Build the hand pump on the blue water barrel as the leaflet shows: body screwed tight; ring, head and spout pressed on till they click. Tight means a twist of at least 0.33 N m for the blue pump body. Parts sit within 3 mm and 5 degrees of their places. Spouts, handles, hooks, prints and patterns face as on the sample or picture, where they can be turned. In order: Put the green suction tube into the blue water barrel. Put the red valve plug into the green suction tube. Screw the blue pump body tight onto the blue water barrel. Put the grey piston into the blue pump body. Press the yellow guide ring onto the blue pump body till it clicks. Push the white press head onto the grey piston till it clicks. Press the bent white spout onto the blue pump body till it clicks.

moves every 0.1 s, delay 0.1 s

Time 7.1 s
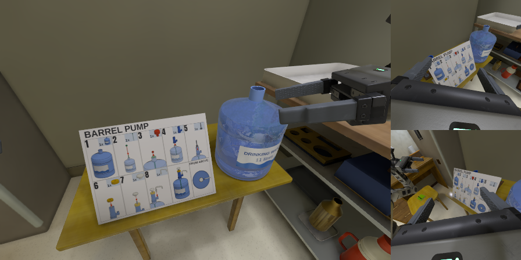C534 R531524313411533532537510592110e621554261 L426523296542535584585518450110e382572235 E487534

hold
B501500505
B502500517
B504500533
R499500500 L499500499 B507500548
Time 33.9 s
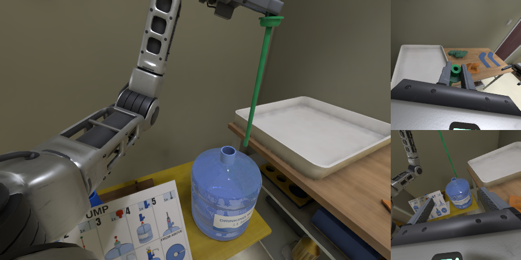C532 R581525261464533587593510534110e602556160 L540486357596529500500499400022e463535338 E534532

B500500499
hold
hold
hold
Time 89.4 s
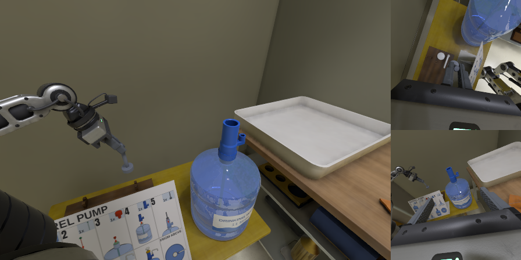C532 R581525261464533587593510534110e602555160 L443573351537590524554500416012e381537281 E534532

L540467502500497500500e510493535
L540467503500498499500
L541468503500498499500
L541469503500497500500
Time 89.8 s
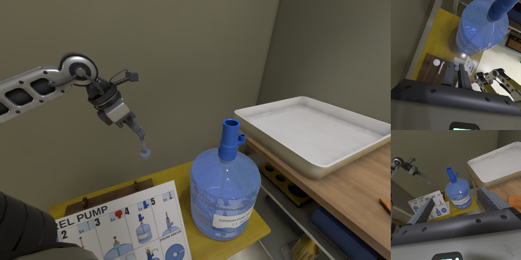C532 R581525261464533587593510534110e602556160 L461558352536590525557500418012e387533298 E534532

L541469503500497500500
L542470504500497500500
L543471504500497500500
L544472504500496499500
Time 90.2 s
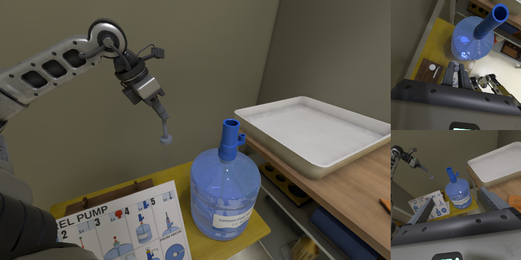C532 R581525261464533587593510534110e602556160 L480545354534590527561500421012e400526316 E534532

L545473505500496499500
L546476505500497500500
L547478506500496500500e544478523
L548481506500496500500e545477518
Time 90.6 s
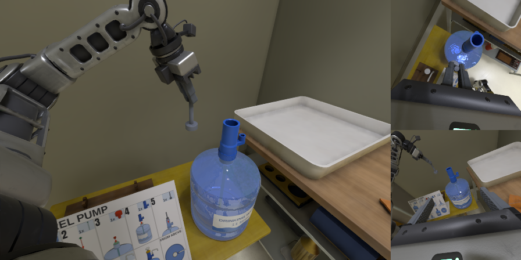C532 R581525261464533587593510534110e602556160 L500534356533590528566500425012e419518329 E534532

L548485507501496500500
L547492508501495500500
L544497508500495499500
L532501507500496499500
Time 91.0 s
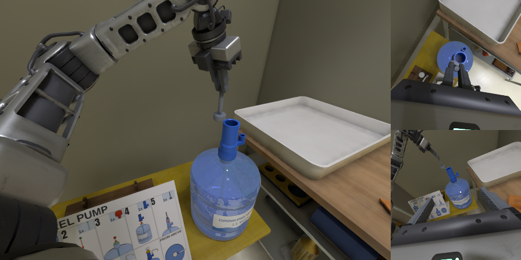C532 R581525261464533587593510534110e602556160 L521530360530590531571500430012e439511334 E534532

L519503505
L509502502501499500500
hold
hold
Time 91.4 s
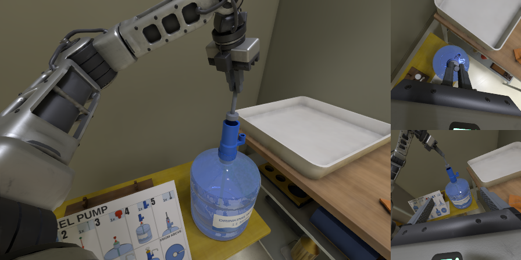C532 R581525261464533587593510534110e602556160 L526531361530590532573500432012e444510335 E534532

hold
hold
L500505500
L500510499500500499500
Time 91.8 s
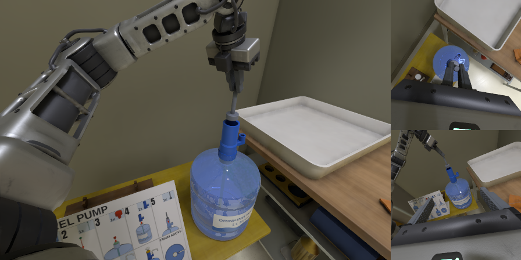C532 R581525261464533587593510534110e602556160 L526531361530590532573500431012e444511335 E534532

L499511500
L499511500
L500515500
L500520500
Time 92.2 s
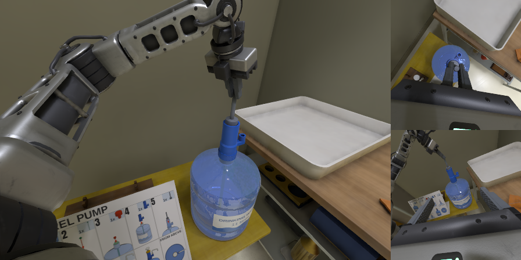C532 R581525261464533587593510534110e602556160 L526536361531589532573500431012e442513336 E534532

L500526501
L500530501
L500528501
L500524501499500501500
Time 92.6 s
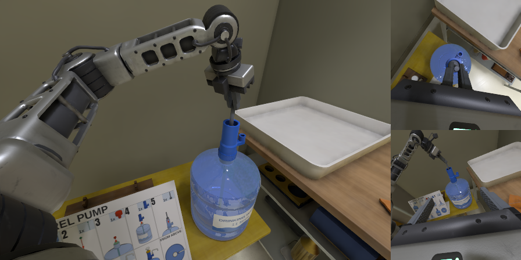C532 R581525261464533587593510534110e602556160 L526545361531589533573500431012e440517336 E534532

L500520501
L500517500
L500515500
L500513501
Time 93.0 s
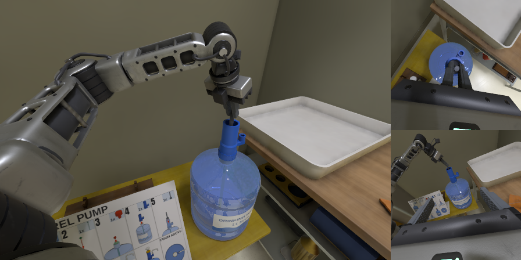C532 R581525261464533587593510534110e602556160 L526551361531589532573500432012e439520337 E534532

L500510501
hold
hold
hold
L500503500499500501515
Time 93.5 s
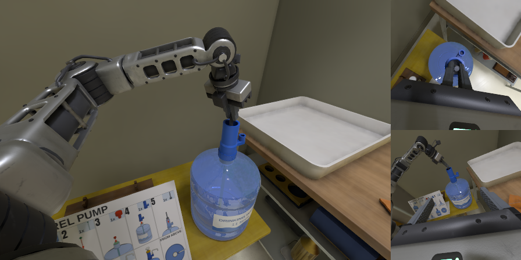C532 R581525261464533587593510534110e602556160 L526552361531589532573500432012e439520337 E534532

L500501500
L500494501
L498484500
L491475499500498500500e495488497
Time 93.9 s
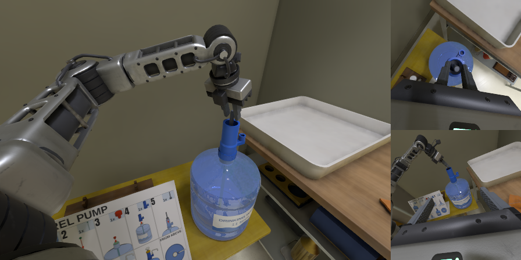C532 R581525261464533587593510534110e602555160 L525549361530590531573500432027e440519336 E534532

L481472500500495499506e487488495
L464483500500490499500e473494492
L451498499500486500503
L447510499500484500500
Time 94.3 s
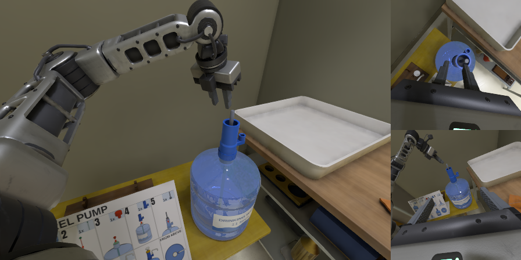C532 R581525261464533587593510534110e602555160 L511542361526590536582499442036e429516333 E534532

L448517500500483500504
L450522500500482501500
L452525500500482501503
L453528500500482500500
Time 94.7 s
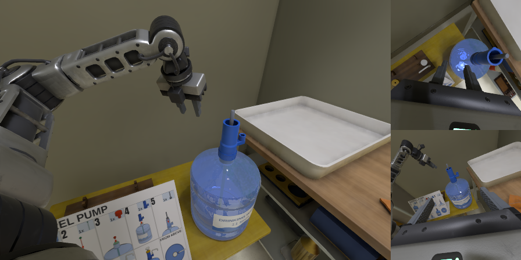C532 R581525261464533587593510535110e602555160 L489551360516589542594499466043e412523326 E534532

L454531500500482500500
L456532500500482500500
L457533500500482501505
L457534500500482501500
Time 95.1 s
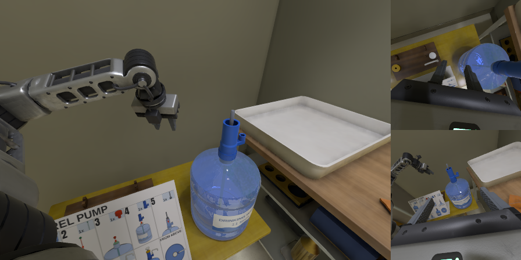C532 R581525261464533587593510535110e602555160 L469565360504589545600499494048e399529315 E534532

L458535499500482500503
L459536499500482500500
L460537499500483500503
L461537500500483500500
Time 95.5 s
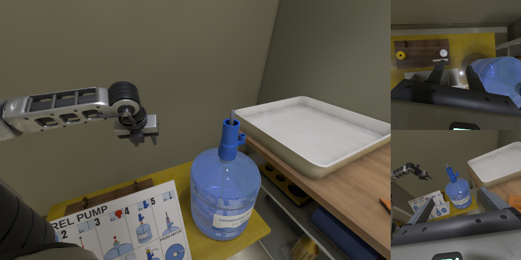C532 R581525261464533587593510534110e602555160 L450581360492589544598499521054e390532304 E534532

L461537499500482501500
Re500500501 L461538499500482501500e492503485
L461538498500483500505
L461537498500483500500
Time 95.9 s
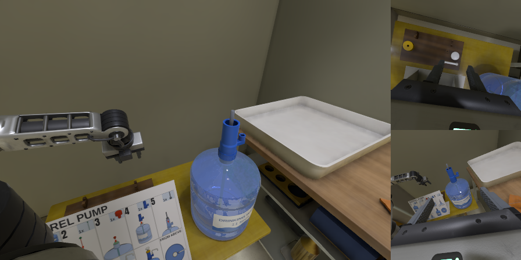C532 R581525261464533587593511534110e602556160 L433598359480589540589499546059e386533297 E534532

L460538497500482500503
L461537497500482500500
L461537496500482501503
L462537495500483501500
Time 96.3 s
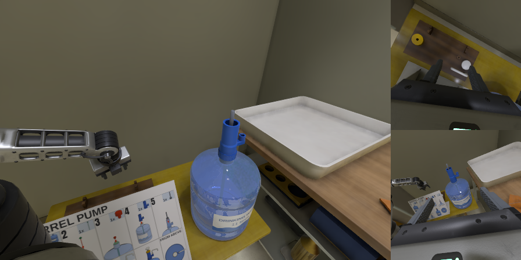C532 R581525261464533587593510534110e602556160 L415615358469589533572500569065e386532296 E534532

L462537494500483500500
L461537494500482500500
L461536493500482500505
L462536492500482500500
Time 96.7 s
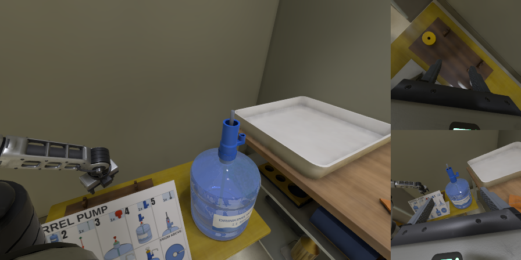C532 R581525261464533587593510534110e602556160 L398631355461589523551500586070e388533300 E534532

L462535492500482501503
L462535491500482501500
L463534489500482500503
L463533488500482500500e516516517
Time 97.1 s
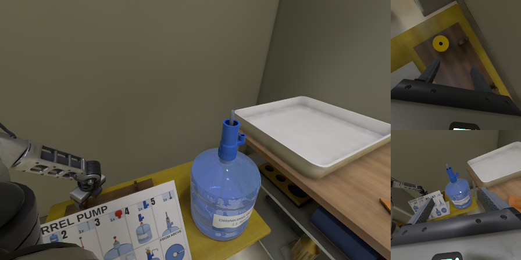C532 R581525261464533587593510534110e602556160 L381647351456589512525500597076e394536309 E534532

L464533487500482500500e516522515
L465532486500483500500e515526511
L468528485500484501503
L476521488500488501500
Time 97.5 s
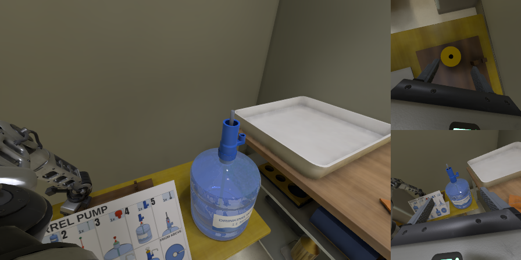C532 R581525261464533587593510534110e602556160 L366661345454589500499500600079e401548315 E534532

L485513493500492500500
L492505496
L498501499
hold
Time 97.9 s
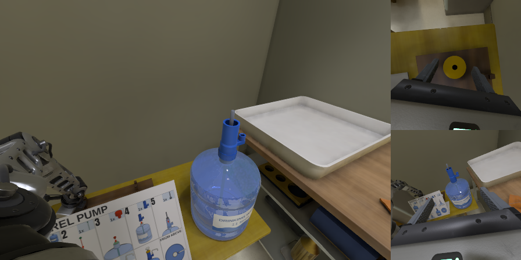C532 R581525261464533587593510534110e602556160 L362665343454589496492500600079e403552315 E534532

L500500500
L500501500
L500505500
L500510500
L500514500500500501500
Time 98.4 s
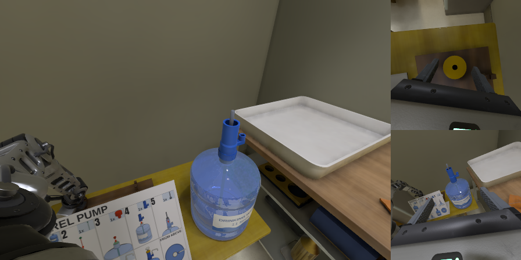C532 R581525261464533587593510534110e602556160 L362667343454589496492500600079e404555315 E534532

L500516500
L500514501
L499510501
L499506500
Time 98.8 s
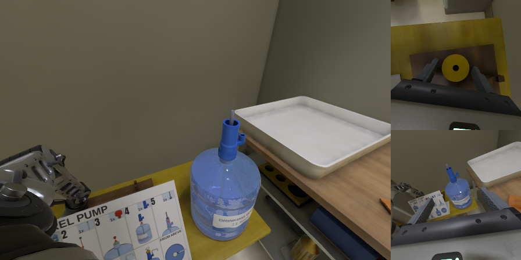C532 R581525261464533587593510534110e602556160 L361673343453588496492500600079e408562315 E534532

L500502500
hold
hold
L500500500500500500479
hold
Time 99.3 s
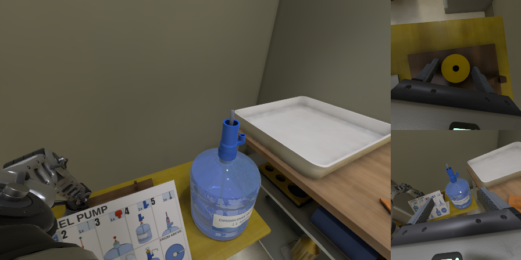C532 R581525261464533587593510534110e602556160 L362673343453588496492500600073e408563315 E534532

hold
hold
L500499500
L500493500
L502484500
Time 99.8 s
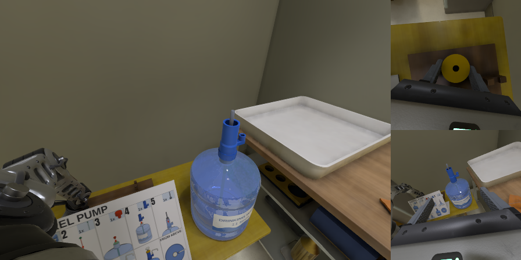C532 R581525261464533587593510534110e602556160 L362672343453588496492500600062e407561315 E534532

L510474502500502500500
L520466504500505500500
L529463506499509500500
L535463507499513500500
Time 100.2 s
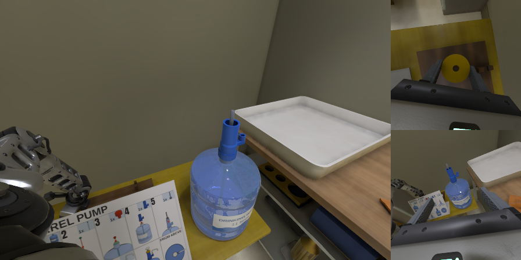C532 R581525261464533587593510534110e602556160 L370658344453588500500500600062e400545314 E534532

L537463508500515500500
L537462508500516500500
L537463508500517500500
L537463508500517500500
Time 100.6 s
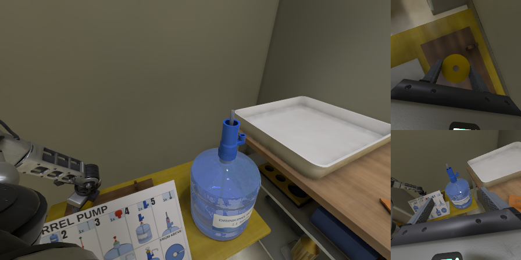C532 R581525261464533587593510534110e602556160 L386642348454588511524500597062e391534306 E534532

L537463508500517500500
L538463508500518500500
L538463508499518500500
L538463507499518501500
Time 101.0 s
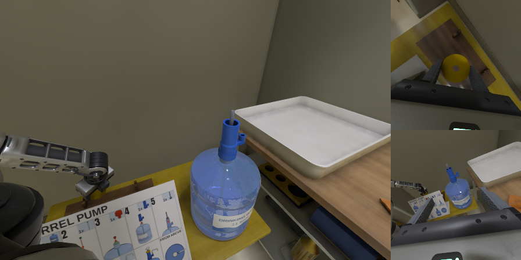C532 R581525261464533587593510534110e602556160 L403625351459588523548499587062e387529299 E534532

L538464507499518501500
L538464507500518500500
L538464507500519500500
L538463507500518500500
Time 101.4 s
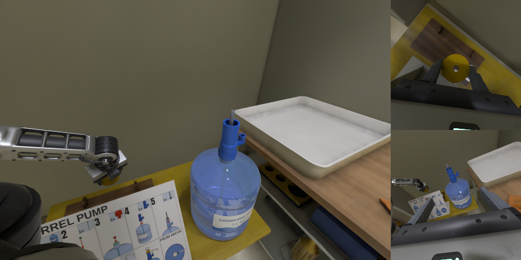C532 R581525261464533587593510534110e602556160 L420609355467588534571500570062e387528297 E534532

L538464507499518500500
L539464507500518500500
L539464507500518500500
L539464507500518500500
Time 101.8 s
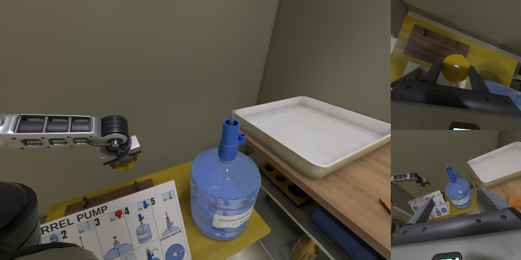C532 R581525261464533587593510534110e602556160 L437592358477588541587500548062e388529300 E534532

L539464506500518500500
L539464506500518500500
L539465506500518500500
L540465505500518499500
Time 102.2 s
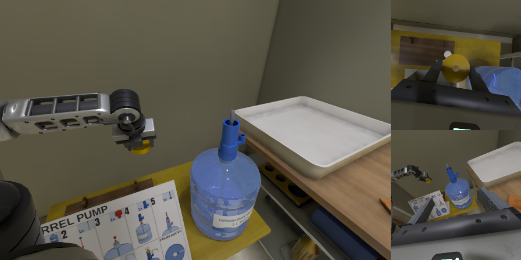C532 R581525261464533587593510534110e602556160 L454576360489588546597500522062e393531308 E534532

L541466505500518499500
Re500501500 L542467505500517500500e524497526
L543468504500517500500
L544467504500518500500
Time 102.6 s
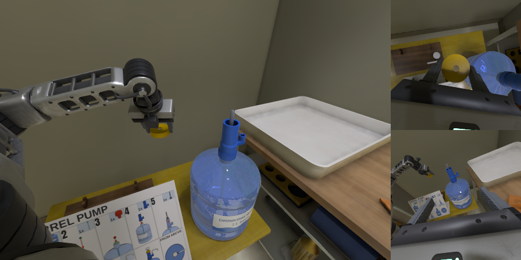C532 R581525261464533587593510534110e602556160 L473561362502588547600500495062e404530320 E534532

L545470503500518500500
L546471502500518500500
L547473501500517500500
L548476501500517499500
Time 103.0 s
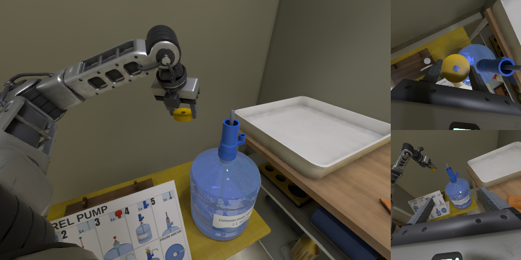C532 R581525261464533587593510534110e602556160 L493548363514589544595500468062e419526330 E534532

L550480500501517499500
L551484498501516499500
L550490496500514500500
L546496495500512500500
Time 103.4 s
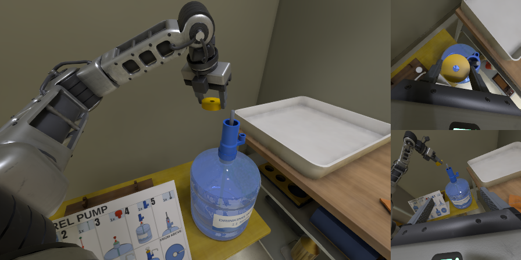C532 R581525261464533587593510534110e602556160 L515541363525589539584500446062e437523336 E534532

L534500496501508499500
L521502497500504499500
L509502499
hold
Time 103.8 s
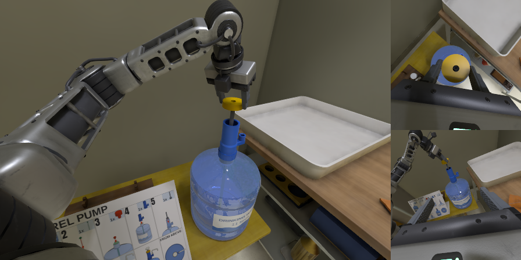C532 R581525261464533587593510534110e602556160 L526541361528588537580500440062e445523338 E534532

L500501500
hold
L500501500501500500504
L499504500e496497499
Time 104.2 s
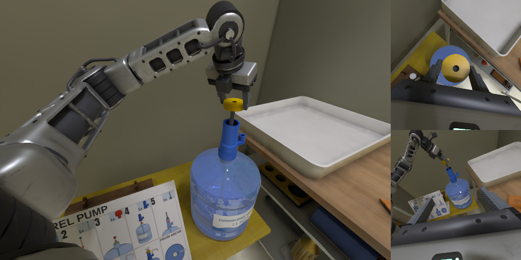C532 R581525261464533587593510534110e602556160 L526542361529588538580500440062e445523338 E534532

L499508499500501500500e497501500
L500509499e497503500
L500511500e498504500
L500512500
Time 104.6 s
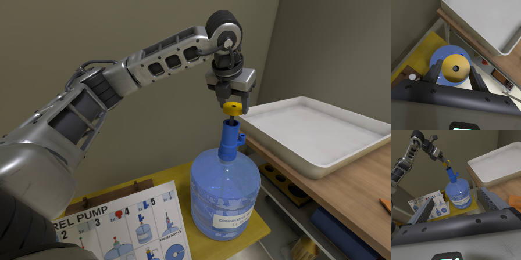C532 R581525261464533587593511534110e602556160 L526546361529588538579500439062e443524337 E534532

L500515500
L500518500
L500519500
L500515500
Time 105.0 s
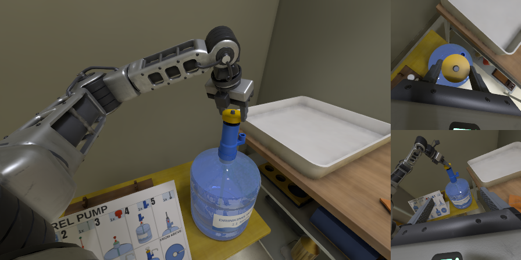C532 R581525261464533587593510534110e602556160 L526553361529588538579500439062e442527338 E534532

L500511500
L500508500
L500507500
L500504500
